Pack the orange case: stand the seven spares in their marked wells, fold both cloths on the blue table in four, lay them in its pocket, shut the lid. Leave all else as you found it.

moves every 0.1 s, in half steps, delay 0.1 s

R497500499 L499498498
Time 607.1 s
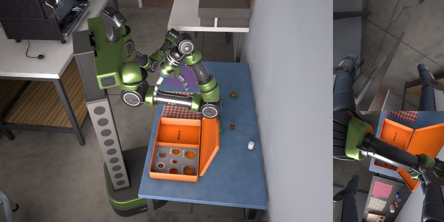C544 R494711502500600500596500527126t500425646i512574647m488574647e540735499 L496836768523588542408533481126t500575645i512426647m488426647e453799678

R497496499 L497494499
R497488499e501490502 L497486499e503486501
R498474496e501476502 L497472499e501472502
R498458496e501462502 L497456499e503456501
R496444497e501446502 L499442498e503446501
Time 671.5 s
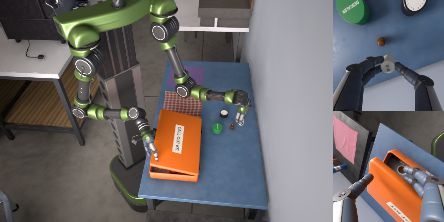C544 R468802477522588458458548577066t500458645i512541647m488541646e367773542 L596813550501600499560500580021t500520644i512482647m488482647e515774581

L459496668501462502500
Rm500498500 L456502667501462502500
L450512664501464502500
L446522657503464501500
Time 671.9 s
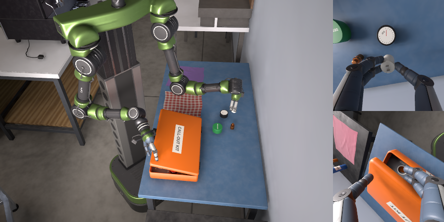C544 R468801477522588458458548577067t500458645i512541647m488541647e367773542 L590813577500600499542501591021t500520644i512482647m488482647e506778591

L444534639503468501500
L449542615502472499500
L461544580500482500500
L475544549500488500500
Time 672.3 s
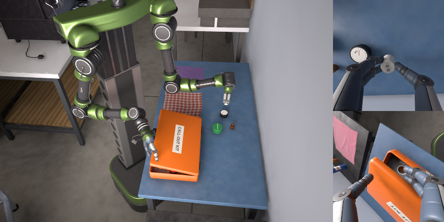C544 R468801477522588458458548577066t500458645i512541647m488541647e367773542 L581819600500600499524501597021t500520644i512482647m488482647e493780598

Rm500498499 L487538526
L494534513
Lt500487496i500513495m500513495
hold
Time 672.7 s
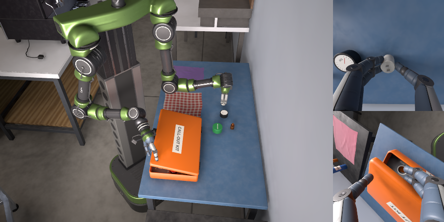C544 R468802477522588458458548577066t500458645i512541647m488541646e367773542 L579825603500600499522501598021t500520644i512482647m488482647e491780598

L498504501
hold
hold
hold
L500500500t500490497i500509497m500509497
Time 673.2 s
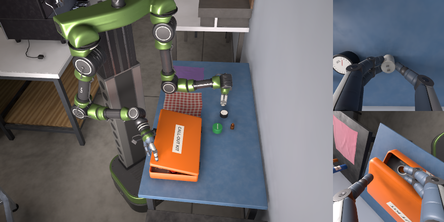C544 R468802477522588458458548577066t500458645i512541647m488541646e367773542 L579826603500600499522501598021t500521645i512483646m488482646e491780598

Rm500499501 Lt500497499i500503499m500503499
L501502502t500501500i500499500m500499500
Lt500502500i500498500m500498500
Lt500503500i500497500m500497500
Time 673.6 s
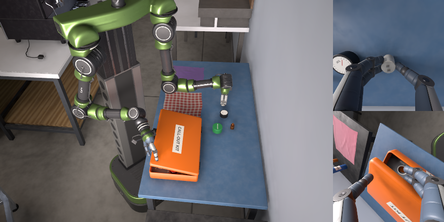C544 R468801477522588458458548577067t500458645i512541647m488541647e367773542 L579826603500600499522501598025t500523645i512481646m488481646e491780598

L500498500t500504500i500496500m500496500
L499478498t500512500i500486500m500486500
L497454495500502500500t500520500i500479500m500479500
L493438483500506500500t500522500i500476500m500476500
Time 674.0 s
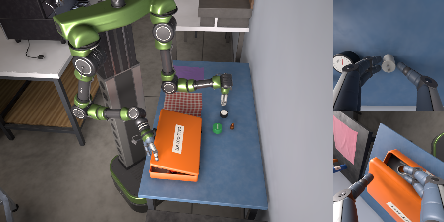C544 R468801477522588458458548577067t500458645i512541647m488541647e367773542 L580824603500600499522501598040t500530645i512473647m488473647e491780598

Rm500498499 L488436468500512500500t500515500
L480446438503522501500
L471458410503532501500
L462470379501544502500
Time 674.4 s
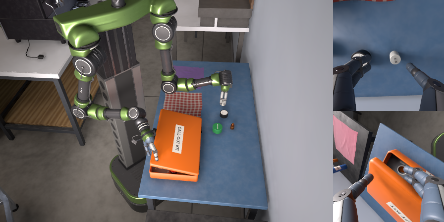C544 R468801477522588458458548577066t500458645i512541647m488541646e367773542 L577814595500600501532499595078t500548645i512453647m488453647e490780598

Rm500499500 L456476357498550501500
L451480344498554501500
L448482340498556501500
L448484343498556501500
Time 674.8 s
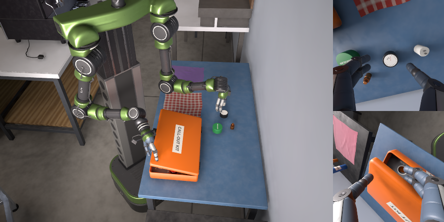C544 R468801477522588458458548577066t500458645i512541647m488541646e367773542 L571811574500600501554499584079t500548645i512453647m488453647e489780598

L450488351498552501500
L460498375498544501500
Rm500499501 L471510406498532501500
L482526441497522502500
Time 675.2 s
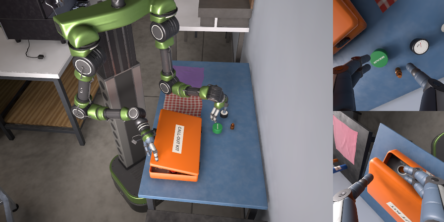C544 R468802477522588458458548577067t500458645i512541647m488541646e367773542 L563810550500600501576499565079t500548645i512453647m488453647e491780595

L488536468
L494532485497506499500
hold
hold
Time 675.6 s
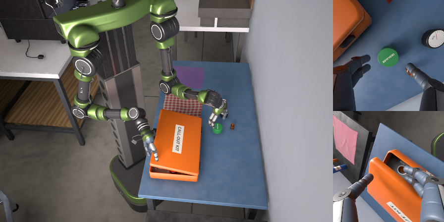C544 R468801477522588458458548577067t500458645i512541647m488542647e367773542 L562815546500600500579500561079t500548645i512453647m488453647e490780596

Rm500497500
hold
hold
Rm500497499 L499512503t500494500i500505500m500505500
L499524503
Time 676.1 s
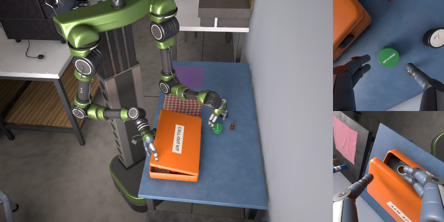C544 R468801477522588458458548577067t500458645i512541647m488541647e367773542 L562815545500600500579500561079t500548645i512453647m488453647e490780596

L499536503i500505500m500505500
L499542503t500495500i500505500m500505500
L499542503t500495500i500505500m500505500
L499540503t500495500i500505500m500505500
